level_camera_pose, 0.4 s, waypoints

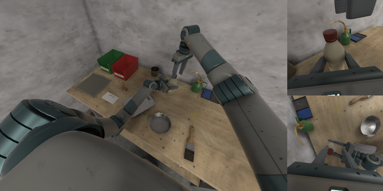R 228 486 554, 1 100 0, -82 1 -57, 58. L 244 633 603, 79 43 44, 49 0 -87, 65. Camera 726, 0 79 61, 100 0 0
R557622388501600500418501443058 L561658401579543544549500413065

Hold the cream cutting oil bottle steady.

R557627389 L561659392579543544548500413060
